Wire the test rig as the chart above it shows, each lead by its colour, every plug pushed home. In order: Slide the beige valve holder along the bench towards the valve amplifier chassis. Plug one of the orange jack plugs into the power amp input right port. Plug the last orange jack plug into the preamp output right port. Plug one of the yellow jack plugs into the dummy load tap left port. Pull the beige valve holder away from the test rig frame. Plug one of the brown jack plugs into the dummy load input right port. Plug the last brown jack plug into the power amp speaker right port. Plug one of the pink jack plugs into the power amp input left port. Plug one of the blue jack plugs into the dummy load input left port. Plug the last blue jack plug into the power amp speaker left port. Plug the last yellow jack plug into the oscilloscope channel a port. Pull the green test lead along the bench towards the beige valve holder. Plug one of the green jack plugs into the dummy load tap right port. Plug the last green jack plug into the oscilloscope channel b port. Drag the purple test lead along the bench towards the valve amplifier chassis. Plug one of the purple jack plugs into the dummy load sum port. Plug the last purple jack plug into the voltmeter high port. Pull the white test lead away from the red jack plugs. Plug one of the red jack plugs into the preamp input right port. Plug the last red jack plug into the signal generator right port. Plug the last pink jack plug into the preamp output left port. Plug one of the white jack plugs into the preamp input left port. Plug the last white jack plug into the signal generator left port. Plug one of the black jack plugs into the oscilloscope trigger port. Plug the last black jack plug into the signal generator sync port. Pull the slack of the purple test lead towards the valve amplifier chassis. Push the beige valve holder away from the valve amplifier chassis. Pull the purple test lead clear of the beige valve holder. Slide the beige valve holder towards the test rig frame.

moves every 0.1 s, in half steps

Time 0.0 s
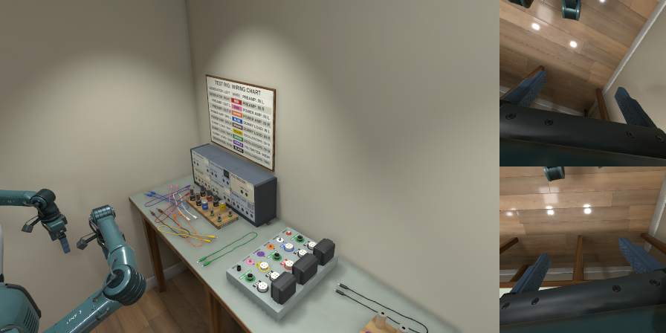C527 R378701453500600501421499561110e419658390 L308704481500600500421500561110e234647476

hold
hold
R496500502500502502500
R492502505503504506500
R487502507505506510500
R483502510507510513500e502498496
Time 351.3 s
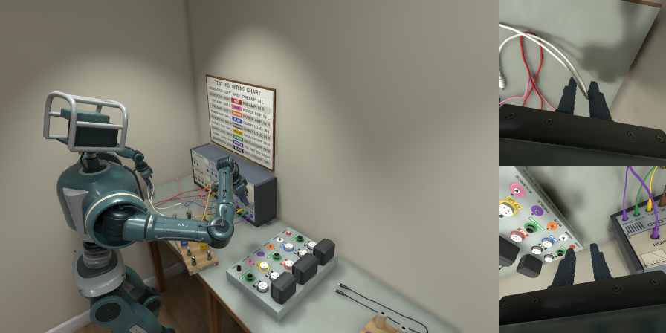C527 R492684527533593518451500587024e475661447 L344729639514598510442500581020e291631592

L502442498
L500454500
L500470500
L500484500
hold
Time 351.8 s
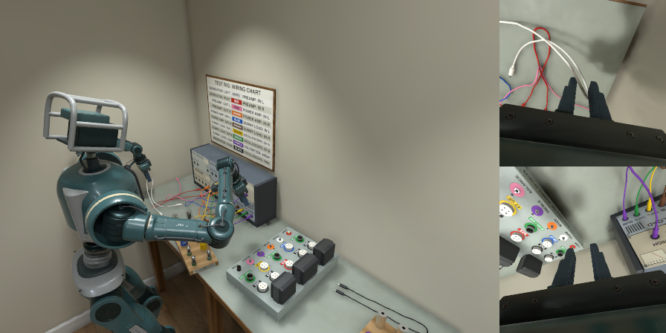C527 R492684527533593518451500587024e475661447 L344719639514598510442500581020e288627589

L500500500
hold
hold
L500510500500500500503
L502522500500500500507
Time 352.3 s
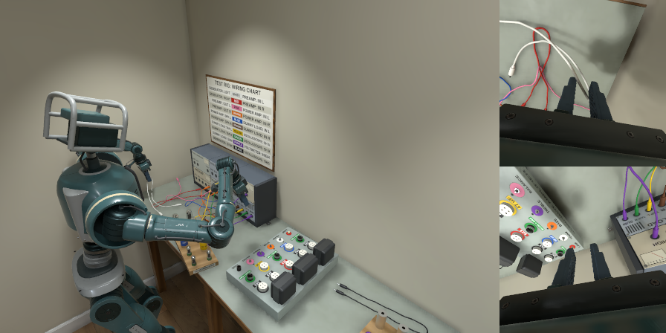C527 R492684527533593518451500587024e475661447 L344719639514598510442500581023e288627589

L502540500
L504552502500500500505
L504560500
L504560500500498500508
L504552500
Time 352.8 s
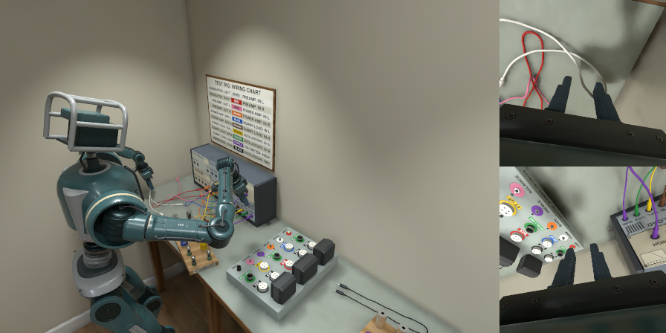C527 R492684527533593518451500587024e474661447 L345733639514599510441500581040e292633594

L504542498500500500509
L504526498
L502514498502500500509
L504506498
L506498497500498500503
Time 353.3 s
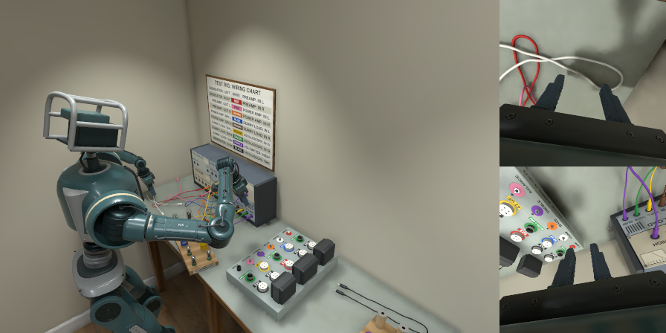C527 R492684527533593518451500587024e474661447 L346740638514598510441500581057e294637596

L510478499502494498500
L516458503504492496500
L520440504503488494500
L523430506505486493500e478484482
L523428508505486493500e480482482
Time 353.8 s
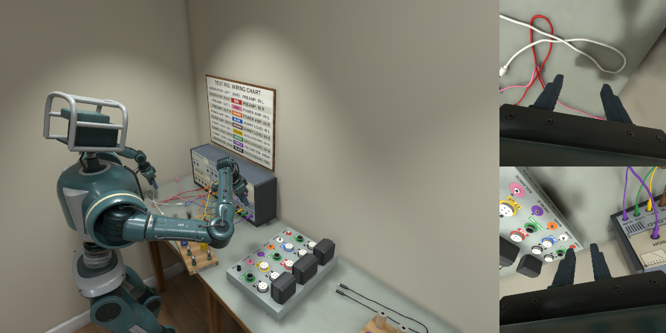C527 R492684527533593518451500587024e475661447 L351728639517597515434500575060e291633593

L521434506505488493500e489480487
L514452503504490496500e491488491
L510468503502494498500
L506486501
hold
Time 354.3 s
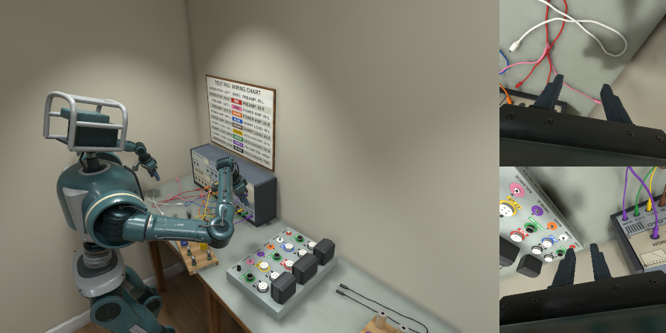C527 R492684527533593518451500587024e474661447 L354716640519596519429500570060e289630590

hold
hold
L516500505502502498497
L535502511504504496492
L560506519505508493500
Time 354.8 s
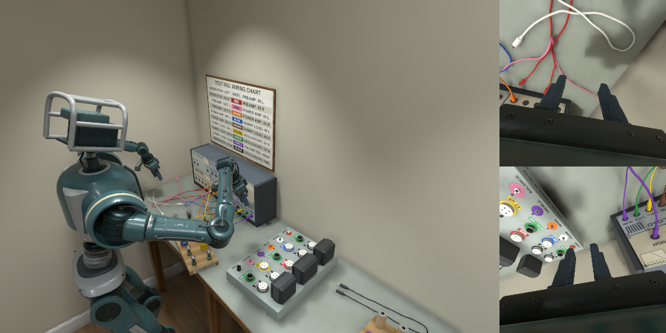C527 R492684527533593518451500587024e474661447 L360716642521595521430500572052e290631592

L579508527509512491493
L593508530509514489500
L597508531509516489494
L599508531509516489500
L599508529509514489494
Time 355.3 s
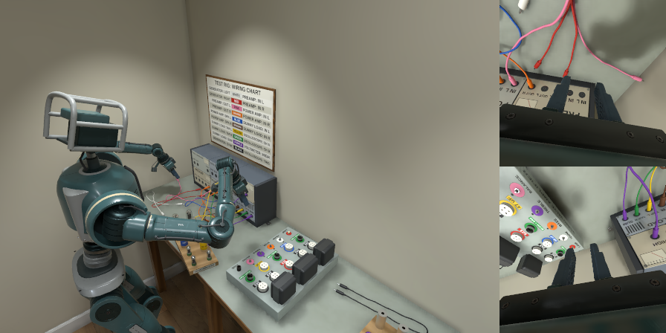C527 R492684527533593518451500587024e474661447 L386719650534591524441500581035e303645601

L597508529509514487500
L597510529509514487496
L583520524507514489500
L566530520507510491500
L539542514505506493500
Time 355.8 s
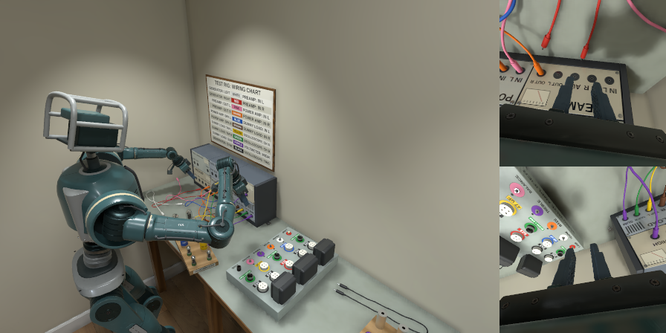C527 R492684527533593518451500587024e474661447 L409724657546585526451500587029e319658605

L519552506
L504546502
L500532500
L498514502
hold
